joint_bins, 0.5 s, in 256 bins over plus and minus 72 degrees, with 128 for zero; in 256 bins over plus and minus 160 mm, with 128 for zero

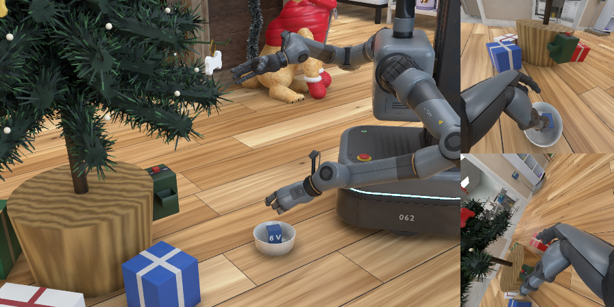R joints 30 59 -20 123 -137 45 -52, 573 -46 493, 40 91 -14, 86 -42 -29, 96, tips 17 -13 122, 29 106 124, 6 107 125, -18 107 121. L joints -46 58 -3 127 11 -20 98, 398 346 185, 34 -57 -74, -81 -59 8, 36, tips 17 -10 124, 27 -82 125, 6 -44 75, -13 -40 67. Torso joints 13. Camera 201 1793 1030, 21 -88 -42, -97 -22 -4

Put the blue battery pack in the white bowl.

done
